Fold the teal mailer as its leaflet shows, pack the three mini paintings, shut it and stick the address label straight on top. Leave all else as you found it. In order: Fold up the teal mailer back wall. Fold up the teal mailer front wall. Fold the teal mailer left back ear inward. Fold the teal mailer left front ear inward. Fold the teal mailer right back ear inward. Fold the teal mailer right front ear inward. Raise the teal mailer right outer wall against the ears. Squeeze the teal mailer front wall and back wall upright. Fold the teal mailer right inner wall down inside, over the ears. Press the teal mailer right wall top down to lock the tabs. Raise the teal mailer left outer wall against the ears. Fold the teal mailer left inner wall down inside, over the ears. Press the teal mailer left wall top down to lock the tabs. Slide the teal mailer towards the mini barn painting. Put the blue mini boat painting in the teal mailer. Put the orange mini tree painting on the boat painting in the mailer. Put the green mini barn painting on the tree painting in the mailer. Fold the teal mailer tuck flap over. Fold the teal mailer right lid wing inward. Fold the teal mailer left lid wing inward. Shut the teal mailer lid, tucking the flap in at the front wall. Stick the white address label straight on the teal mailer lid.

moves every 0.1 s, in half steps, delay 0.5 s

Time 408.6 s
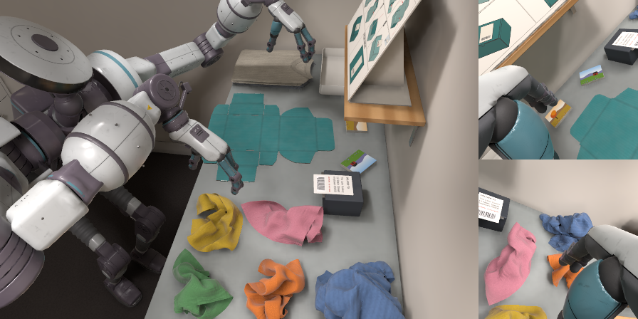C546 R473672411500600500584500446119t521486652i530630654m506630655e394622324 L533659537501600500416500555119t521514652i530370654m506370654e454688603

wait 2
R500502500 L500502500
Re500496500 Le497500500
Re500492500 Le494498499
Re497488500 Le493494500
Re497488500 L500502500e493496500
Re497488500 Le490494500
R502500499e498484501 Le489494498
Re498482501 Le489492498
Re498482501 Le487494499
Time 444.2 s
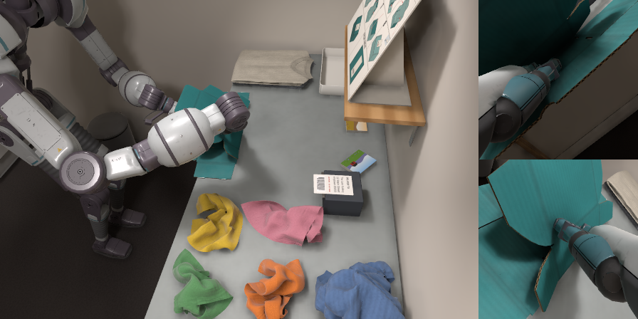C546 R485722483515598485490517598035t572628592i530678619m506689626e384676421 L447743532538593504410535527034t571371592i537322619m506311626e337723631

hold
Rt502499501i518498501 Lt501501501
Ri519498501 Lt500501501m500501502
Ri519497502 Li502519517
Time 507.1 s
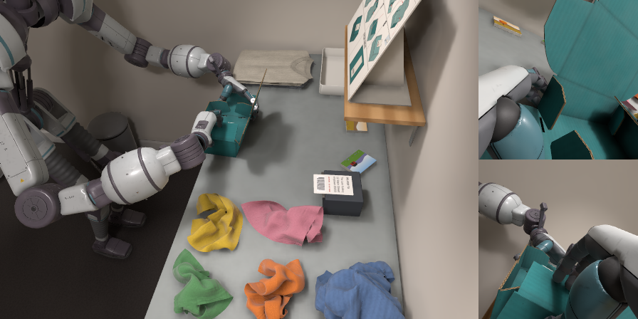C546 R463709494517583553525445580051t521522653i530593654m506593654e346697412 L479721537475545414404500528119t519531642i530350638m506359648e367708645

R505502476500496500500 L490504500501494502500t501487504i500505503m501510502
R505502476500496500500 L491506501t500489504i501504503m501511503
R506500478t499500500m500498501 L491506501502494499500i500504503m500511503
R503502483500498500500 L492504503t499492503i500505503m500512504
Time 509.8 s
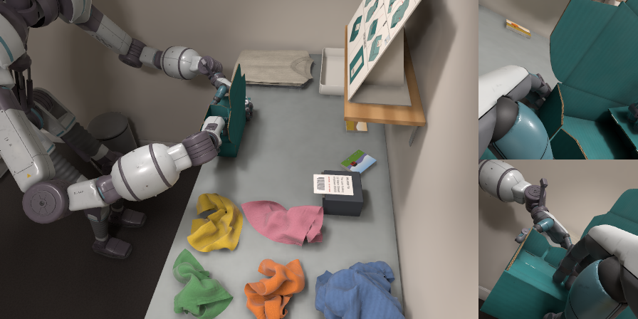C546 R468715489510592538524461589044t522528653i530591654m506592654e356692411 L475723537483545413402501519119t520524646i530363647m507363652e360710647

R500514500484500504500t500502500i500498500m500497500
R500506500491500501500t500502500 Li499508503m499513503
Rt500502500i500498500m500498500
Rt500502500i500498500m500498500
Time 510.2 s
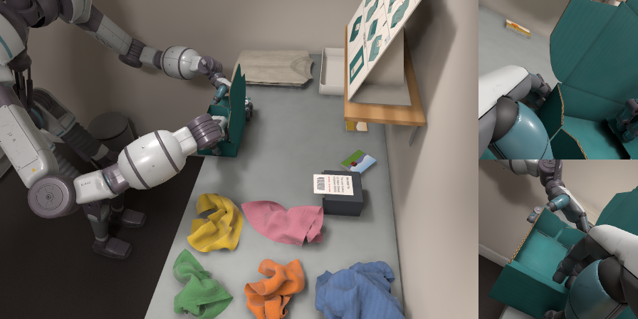C546 R468720489504599515525484595041t522530652i530590654m506592654e363685409 L475723537483545413402501519119t520524646i530363647m507363652e360710647

Rm500497500 L500500500500500500500i500509503m499516503
Rt500502500i500498500
R502504499498500501500t500503500i500498500m500497500
Rt500504500i500497500m500497500
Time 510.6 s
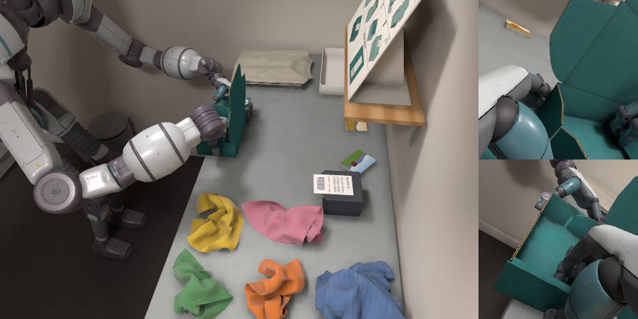C546 R468722489500600503526497597036t522532652i529588654m506589654e367683410 L475723537483545413402501519119t520523646i530362647m507363652e360710647

R500504497496500501500t500505499i500496499m500496499
Rt500506498i500496499m500496499
R499502496t500507498i500496499m500496499
R499500496500498500500i500496500
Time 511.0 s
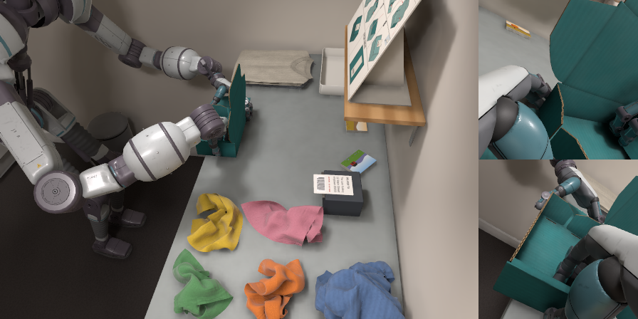C546 R468722489500600503526497597034t522533653i529586654m506587654e367683410 L475723537484545412402502519119t520522646i530362647m507363653e359710647

R499498496t500506499m500496500
R499498496500498500500t500506499i500496499m500496499
R499498496t500508499i500495499m500495499
R501498494500498500500t500508499i500494499m500495499
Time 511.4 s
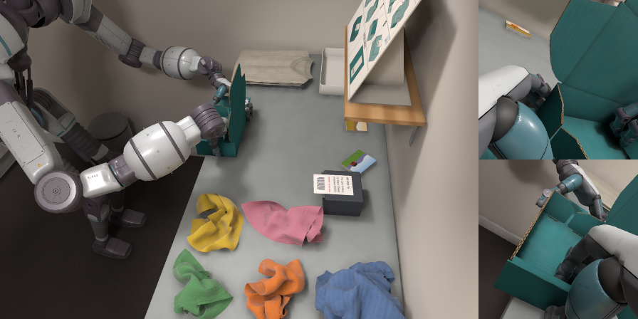C546 R468723489500600500526500597028t522536652i529583654m506585654e368682410 L475723537484545412402501519119t520522646i530362647m507363653e359710647

R501498494t500508498i500494499m500495499
R499498496500498500500t500509498i500493499m500495499
Rt500510497i500493498m500495499
Rt500510497i500493498m500495499
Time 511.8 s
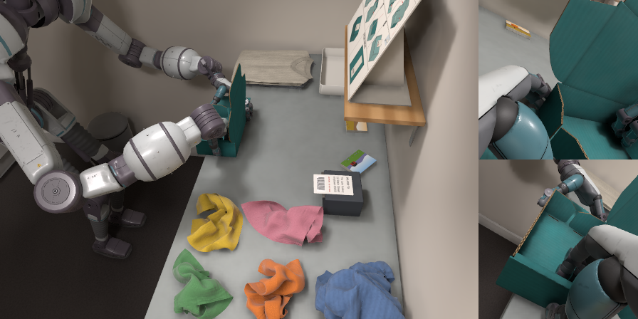C546 R468723488500600500524500597022t522540651i529581654m506582654e368682410 L475723537484545412402501519119t521523646i530362647m507363653e359710648

Rt500511497i500493498m500495499
Rt500511497
Rt501512496i500494498m500496499
Rt501514496i500492498m500495499
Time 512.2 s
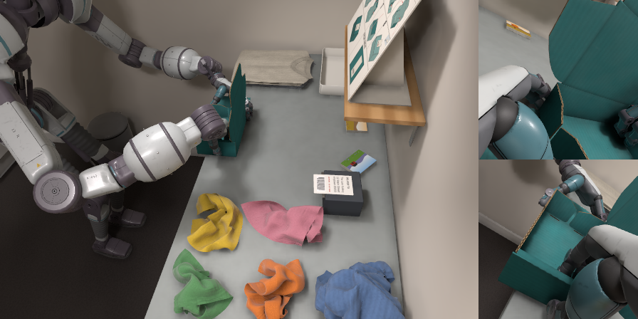C546 R468723487500600500523500597012t523545651i529576653m506578653e367682410 L475723537484545412402501519119t521523646i530362647m507363653e359710648

Rt501515495
Rt501516494i500491497m501494498
Rt501518493i500489496m501493497 Lt497492502i500508502m500514502
Rt501519493m500492497 Lt499496501i500503501m500506501
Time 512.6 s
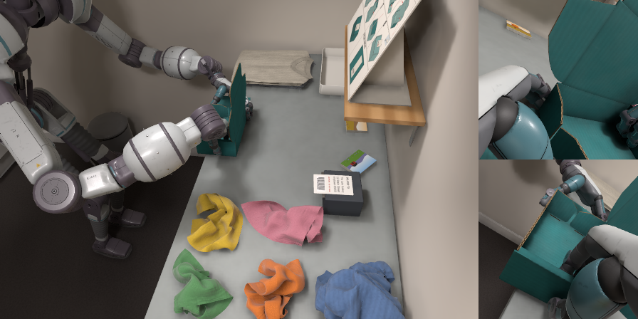C546 R468722487500600500523500597006t522547651i529572652m506574653e367682409 L475723538484545412402501519119t521523646i530362647m507363653e359710648

R501500502i500488496m500492497 Lt501500500i500499500m500499500
Rt501521492 Lt500501500i500499500
Rt502522491i499487495m501492496 Lt500501499i500500499m500500499
Lt499501499i500500499m500500499
R500500500t502524490i499486494m500491496 Lt502502498i500498498m500499498
Lt504506497i500493495m500494496
Rt502525489i500485494m500490496 Lt500510493i500488491m499492492
Lt498511492i500485489m499486487
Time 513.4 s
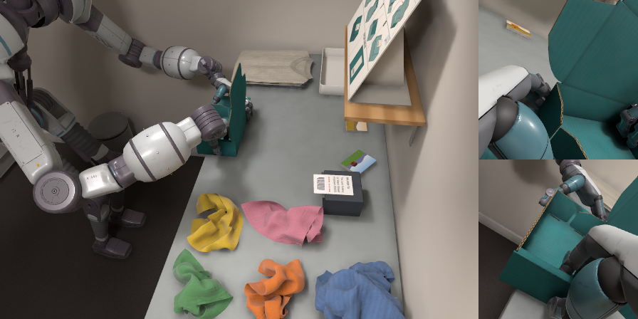C546 R468722487500600500523500597004t522548651i530571653m506573654e368682410 L475723538484545412402501519119t521524646i530360646m507361652e359710648

Rt503527489i500483494m501489496 Lt498509491i500487490m499487488
Lt500509491m500488488
Li500496497m500493493
hold
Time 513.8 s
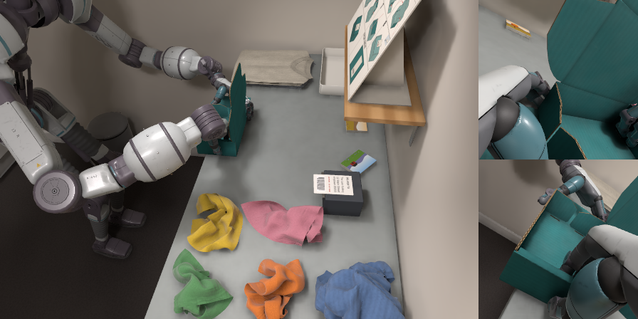C546 R468722487500600500523500597004t522548651i529571653m505573653e368682410 L475723537483546413402501519119t523529643i530356643m507357649e360710648

Rt502528488i499483493m501489495
R500502500
R502504499
R502506499
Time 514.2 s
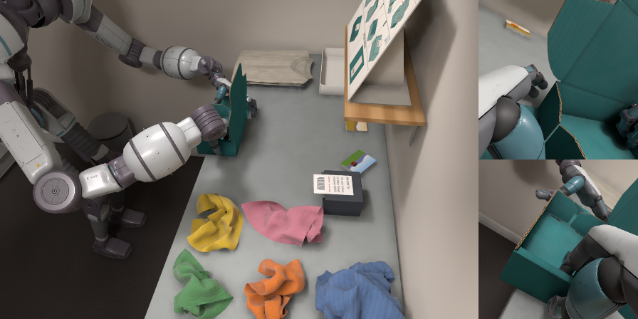C546 R468722487500600500523500597003t523548652i530571654m506572654e368682410 L475723537483546413402501519119t521542632i530341631m506342634e360710648

hold
R500504500 L501500502
R502506499 L502500506
R502508499 L504496519
R502508499498500501500 L507492534
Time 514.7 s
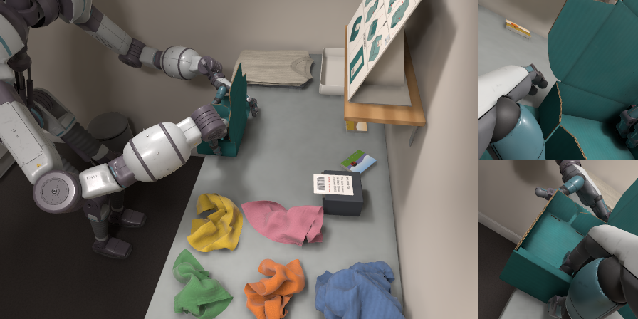C546 R468723487500600500523500597003t523548652i530571654m506572654e367682410 L475723537483546413402501519119t521544630i530340631m506340632e360710648

L506486550
L502482560
L490474569
L480470571
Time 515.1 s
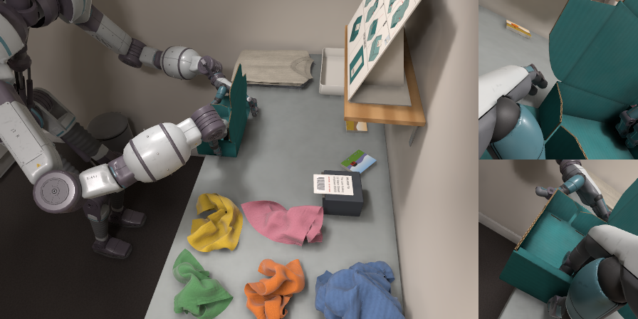C546 R468723486500600501523499597003t523548652i530571654m506572654e367682410 L475723538483546413402501519119t521544630i530340631m506340632e360710648

L474472560
L477478544
L486488522
hold
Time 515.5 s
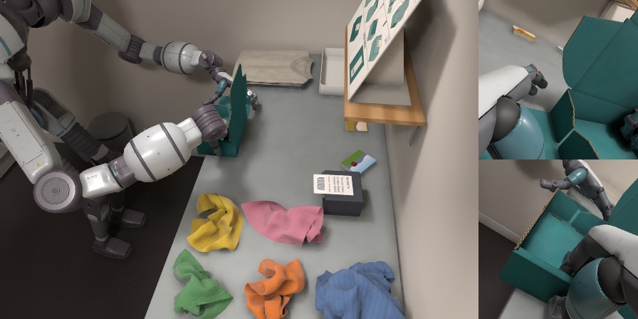C546 R468723486500600500523500597003t523548652i530571654m506572654e368682410 L476720547483546413402501519119t521544630i530340631m506340632e358707653

hold
hold
hold
hold
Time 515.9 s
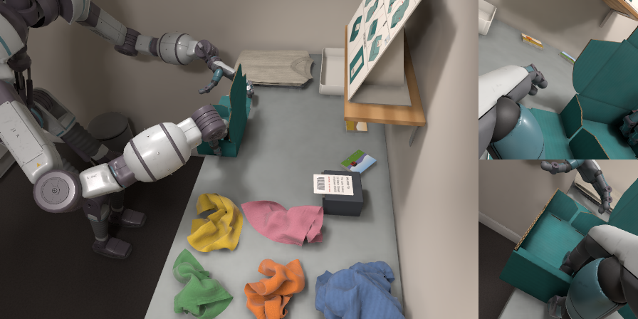C546 R468723486500600500523500597003t523548652i530571654m506572654e368682410 L471715559484546413402501519119t521544630i530340631m506340632e352702662

Lt501497505i500505506m500502503
Lt501488512i500514514m500510510
Lt501479517i500521518m500517516
Lt501475516i500523516m500520516
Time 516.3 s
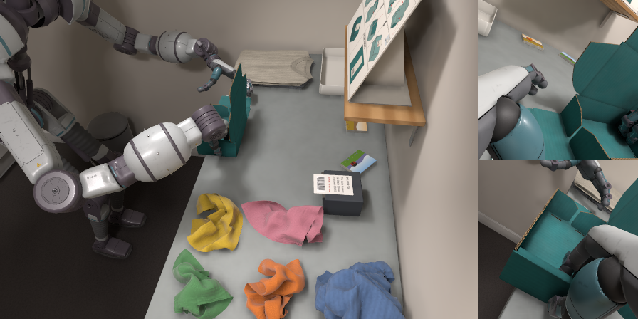C546 R468723486500600500523500597003t523548652i530571654m506572654e368682410 L470714560483546413402501519119t521544630i530340631m506340632e351701663

Lt503482510i500514508m500520513
Lt501489505i500511505m500515508
Lt499495502
Lm500503501
L501496502t498497501i500507502m500503500
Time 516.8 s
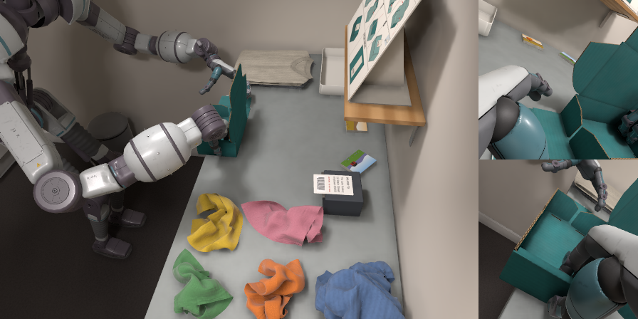C546 R468723486500600500523500597003t523548652i530571654m506572654e368682410 L470714560483546413402501519119t522529644i530356646m506352644e352701663

L500480500t499495501i500509501m500506500
L496462498502500499500t499491501i500511501m500509500
L488444487505498496500t500489501i500510500m500510500
L480440472511498495500t500488501i500510500m500511500
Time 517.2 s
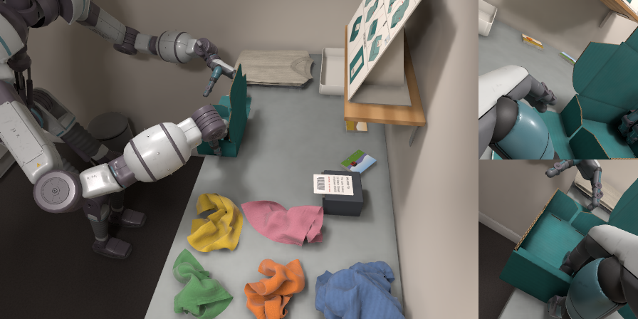C546 R468723486500600500523500597003t523548652i530571654m506572654e368682410 L470714560483546413402501519119t523514652i530369653m506370655e351701663

Rt502527488i499483492m500488494 L467452447520496490500i500510500m500511500
L457470430529496486500i500510500m500511500
L449486419534494483500t500499498i500510500m500511500e509524471
L452490419536494482500t500496499i500504500m500511500e508542450
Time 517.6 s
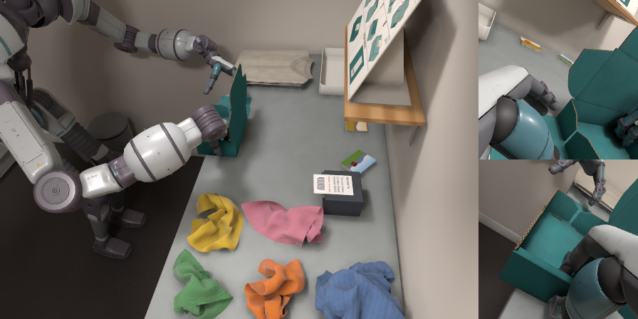C546 R468723486500600500523500597003t523548652i530571654m506572654e368682410 L470710559484546413402501519108t521508653i530381655m506377655e352700664

L457494423536494482500t500492500i500504500m500505500
L463492431535496480500t500490500i500503500m500505500
L463494435533502481500t500494500i500500499m499500500
L466494439532508479500i500503500m500503500
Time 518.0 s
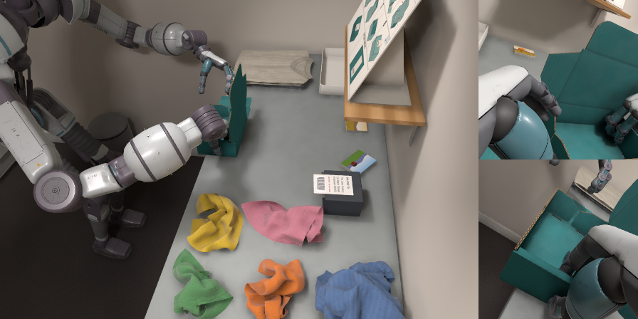C546 R468723487500600500523500597003t523548652i530571653m506572654e368682410 L463702549490560421402506517084t521497654i530394655m506391654e354696668

L468496442529518479500t500501500i500501500m500501500
L469498443526524481500t500498500
L473498445524524482500i500502500m500501500
L474500447526518484500t500490499i500506499m500503499
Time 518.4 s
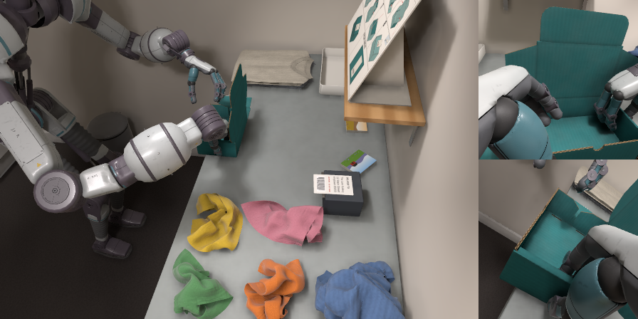C546 R468723486500600500523500597003t523548652i530571653m506572654e368682410 L454701535502578437402515516069t522489654i530399655m506399655e357705656

L480502448524506485500t500499500i501500500m499500500
L487506451522494486500t500499500i500498500m500499500
L495510452521480488500
L499512451519470486500
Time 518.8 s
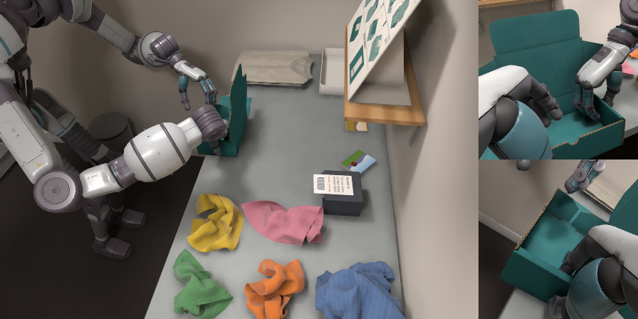C546 R468723486500600500523500597003t523548652i530571653m506572654e368682410 L448700524507588453408524531066t522487654i530401655m506401655e365707649

L501512450519466486500
L501514443519470486500
L504518430518478487500e516522392
L506522427516484491500e519512403
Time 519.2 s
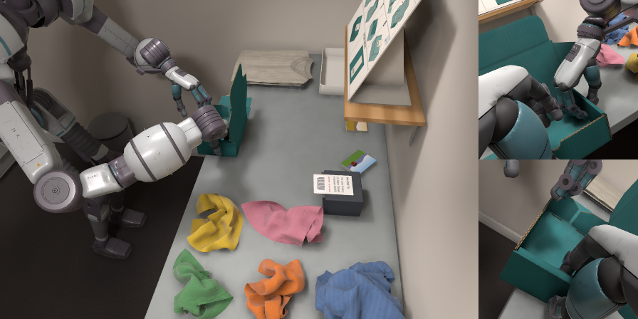C546 R468723486500600500523500597003t523548652i530571653m506572654e368682410 L445701515515593468411527536061t522483653i530402655m506401654e372710639

L506518437513492493500e518506426
L504512455509496496500e511502450
L502508479
hold
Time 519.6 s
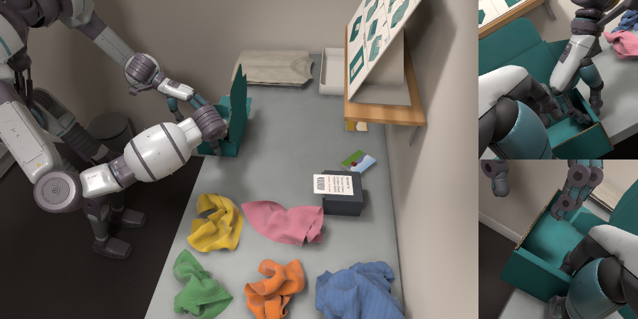C546 R468723486500600500523500597003t523548652i530571653m506572654e368682410 L445704505529594485408532521062t522483653i530401654m506401654e373718617

L500502500
hold
hold
L500504500
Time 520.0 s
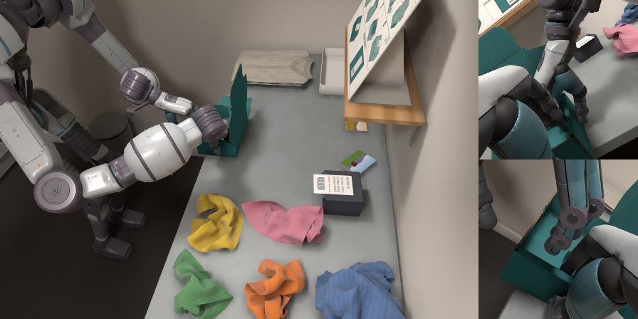C546 R468723486500600500523500597003t523548652i530571653m506572654e368682410 L447707494534594494408534518062t522483653i530401654m506401654e376720601

L500506500
L501510502
L501510502498500501500
L500512503
L500512500
L500514500
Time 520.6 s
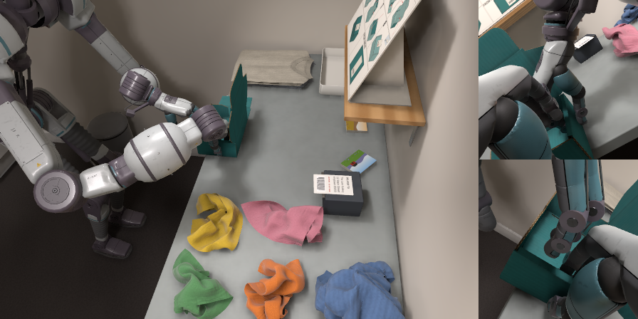C546 R468723486500600500523500597003t523548652i530571653m506572654e368682410 L447707494534594494408535519062t522483653i530401654m506401654e376720600

L502514499
L500514500
L500518500
L502522499
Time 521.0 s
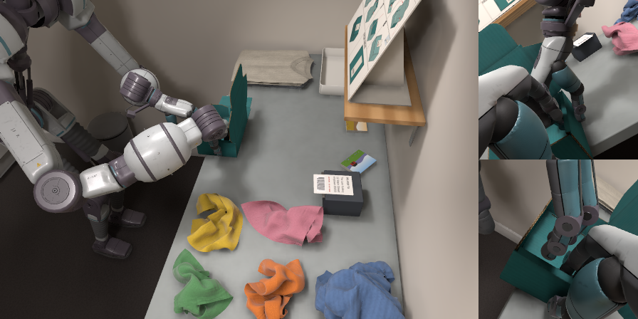C546 R468723486500600500523500597003t523548652i530571653m506572654e368682410 L446709494533594493408534518062t522483653i530401654m506401654e375720601

L503526500
L504528499i501502501
L504532499i501503501
L507536500
